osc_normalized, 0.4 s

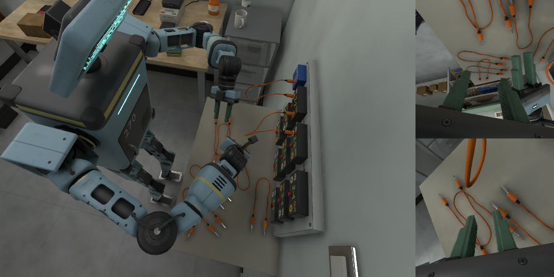R 486 35 133, 4 67 -74, 89 -36 -28, 25. L 403 110 200, 2 -63 -78, 90 -33 29, 42. Base. Camera 449 -366 896, -10 46 -88, 98 22 0

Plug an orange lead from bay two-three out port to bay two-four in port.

[0.148, 0.058, -0.263, -0.058, -0.207, 0.414, 0.55, -0.091, -0.037, -0.137, -0.121, 0.311, 0.136, 0.24, 0.000, 0.000, 0.000]
